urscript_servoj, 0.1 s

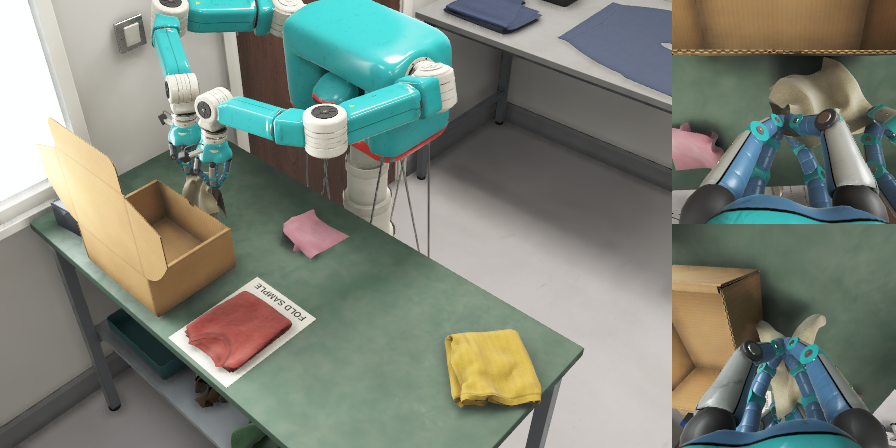R joints 96 47 -88 97 -86 71 108, 499 -129 144, 14 6 -99, -77 63 -7, 0, tips 0 -4 123, 4 0 124, 0 6 122, -10 0 124. L joints 94 19 -76 76 -95 83 36, 491 -31 145, 15 -3 -99, 75 -65 13, 0, tips 0 8 119, 2 0 124, 0 -6 125, -9 0 121. Torso joints 418. Base. Camera 1237 1293 1257, -50 -58 -64, -74 67 -3
servoj([1.6687, 0.8220, -1.5365, 1.6938, -1.5029, 1.2429, 1.8881]) # right
rq_move(255) # right
set_thumb([0.000, -0.004, 0.123]) # right
set_index([0.004, 0.000, 0.124]) # right
set_middle([0.000, 0.006, 0.122]) # right
set_ring([-0.010, 0.000, 0.124]) # right
servoj([1.6467, 0.3273, -1.3316, 1.3307, -1.6496, 1.4567, 0.6210]) # left
rq_move(255) # left
set_thumb([0.000, 0.008, 0.119]) # left
set_index([0.002, 0.000, 0.124]) # left
set_middle([0.000, -0.006, 0.125]) # left
set_ring([-0.009, 0.000, 0.121]) # left
set_torso([0.418])
set_base([0.000, 0.000, 0.0000])

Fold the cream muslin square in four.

servoj([1.6641, 0.8289, -1.5416, 1.7196, -1.5284, 1.2256, 1.9119]) # right
set_thumb([0.000, 0.027, 0.095]) # right
set_index([-0.037, 0.000, 0.076]) # right
set_middle([0.000, -0.031, 0.082]) # right
set_ring([0.033, 0.000, 0.080]) # right
servoj([1.6362, 0.3300, -1.3438, 1.3543, -1.6754, 1.4359, 0.6432]) # left
set_thumb([0.000, -0.015, 0.100]) # left
set_index([-0.038, 0.000, 0.077]) # left
set_middle([0.000, 0.036, 0.075]) # left
set_ring([0.028, 0.000, 0.084]) # left
set_base([0.000, 0.000, -0.0005])
